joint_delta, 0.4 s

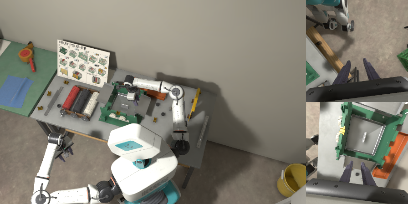R joints 121 29 -119 79 -65 91 -5, 516 -223 183, -5 -14 -99, 73 -68 6, 31. L joints 135 67 -116 111 -69 99 -123, 385 336 215, 0 0 -100, -26 97 0, 50. Torso joints 353. Base. Camera -383 245 1832, 43 -29 -85, -53 -85 2

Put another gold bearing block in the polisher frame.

R534586447527445551382500 L500500500500500501500500 B500500500
